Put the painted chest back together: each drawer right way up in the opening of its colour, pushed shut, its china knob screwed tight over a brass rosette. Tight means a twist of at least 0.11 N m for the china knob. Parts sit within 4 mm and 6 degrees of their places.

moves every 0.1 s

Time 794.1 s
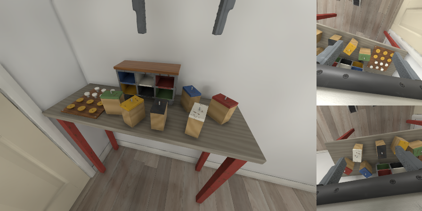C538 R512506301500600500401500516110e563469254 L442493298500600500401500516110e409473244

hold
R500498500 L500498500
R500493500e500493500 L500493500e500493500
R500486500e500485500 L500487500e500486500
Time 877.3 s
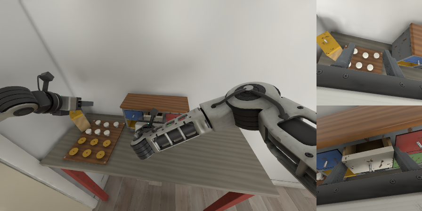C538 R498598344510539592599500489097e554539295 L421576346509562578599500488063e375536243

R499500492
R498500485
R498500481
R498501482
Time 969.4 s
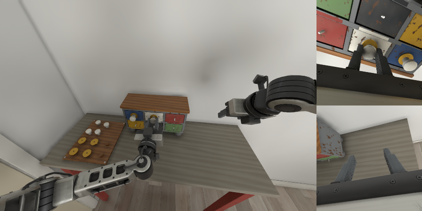C538 R574577326507583556599500489062e624515250 L498597342511500599401504511029e422598267

L500501500506500556500e496489517
L500500500506500559500
L500500500506500560500
L500500500507500560500e498488518
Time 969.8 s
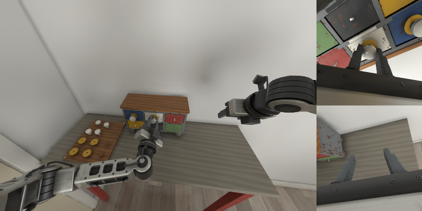C538 R574578326507583556599500489062e624515250 L498597342511500599433426508029e421594274

L500500500507500560500
L500500501507500560500e499487518
L500500501507500560500
L500500501507500559500e501486517
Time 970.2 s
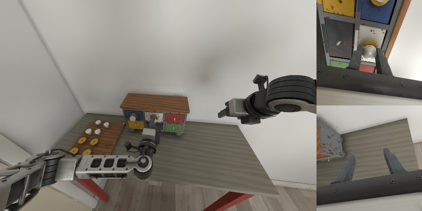C538 R574577326507583556599500489062e624515250 L498597342511500599516401499029e420588282

L500500500507500559500
L500500500507500560500
L500500500507500560500e503485516
L500500500507501560500
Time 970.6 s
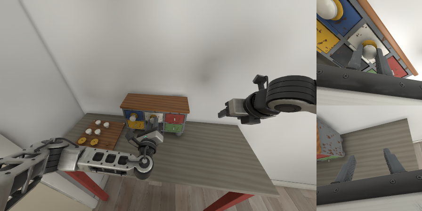C538 R574577326507583556599500489062e624515250 L498597342511500599586450490029e421582289

L501500500507501560500
L501500500507500559500e506483517
L501500500507500559500
L500500501507500560500
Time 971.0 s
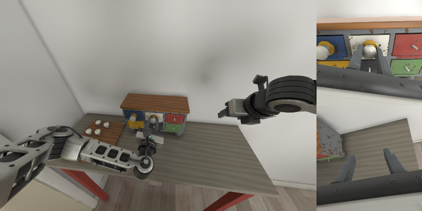C538 R574577326507583556599500489062e624515250 L498597342511500599593536489029e424575295

L500500501507500560500e509481516
L500500500506500560500
L500500500506500560500
L500500500506500558500
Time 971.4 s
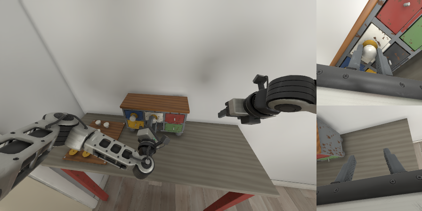C538 R574577326507583556599500489062e624515250 L498597342511500599530595497029e428567302

L500500500504500539500e511484510
L500500500501500516500
hold
L500501500500500500500
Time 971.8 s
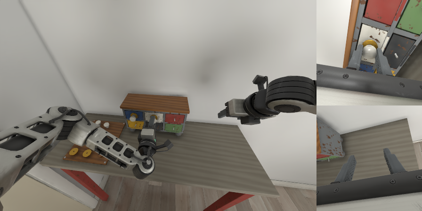C538 R574578326507583556599500489062e624515250 L498597342511500599506600500029e431563305

hold
hold
L500500501499500500510
L500500501499500500507
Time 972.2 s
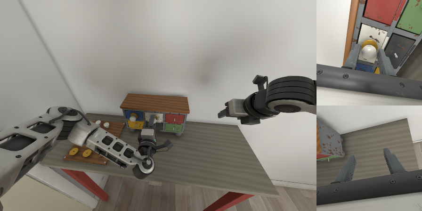C538 R574578326507583556599500489062e624515250 L498597342511500599506600499039e431563305

L500500500500500498500
L500500500498500480500
L500500500495500457500
L500500500493500444500
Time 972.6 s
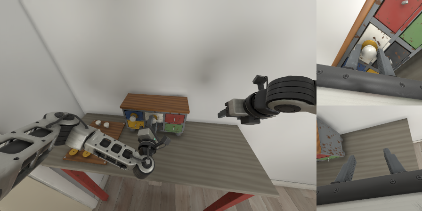C538 R574578326507583556599500489062e624515250 L498597342511500599536593496036e428567302

L500500500493500441500
L500500500494500440500e490518486
L500500500494500440500
L501500500493500440500
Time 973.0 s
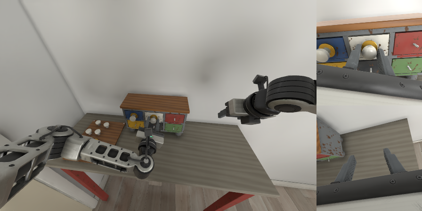C538 R574577326507583556599500489062e624515250 L498597342511500599597520489036e424575296

L500500499493500441500e493516485
L500500499494500441500
L500500500494500440500
L500500500493500440500e496514485
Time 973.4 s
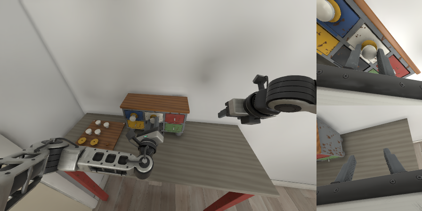C538 R574577326507583556599500489062e624515250 L498597342511500599576436491036e421582288

L500500500493500440500
L500500500493500440500
L500501500493500441500e499513485
L500500500494500441500
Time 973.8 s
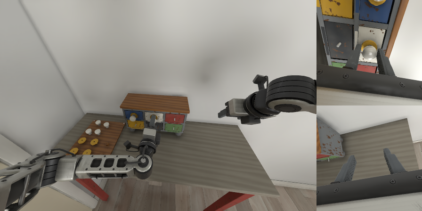C538 R574577326507583556599500489062e624515250 L498597342512500599510400499036e420588282

L500500500494500440500
L500500499493500440500e501512484
L500499500493500440500
L500499500493500440500
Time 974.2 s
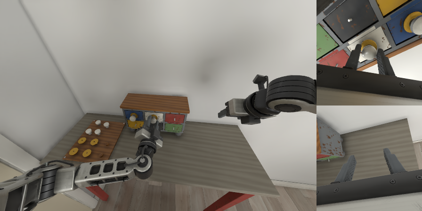C538 R574577326507583556599500489062e624515250 L498597342511500599429430508036e421593275

L500501500493500441500e503511484
L500500500493500441500
L500500500494500442488e504509484
L500500499496500460500
